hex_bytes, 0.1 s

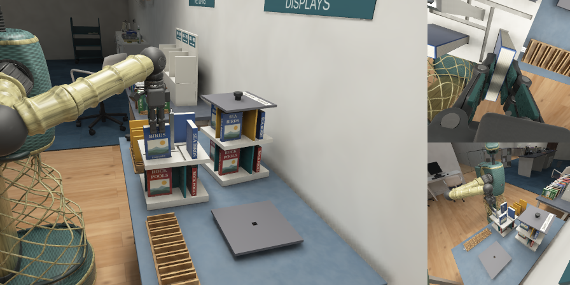R -185 405 1081, 2 100 8, 31 8 -95, 20. Base. Camera 725, 1 39 92, 100 -4 0

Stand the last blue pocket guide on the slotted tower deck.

8077E080A7DE7EB804FFF800800800
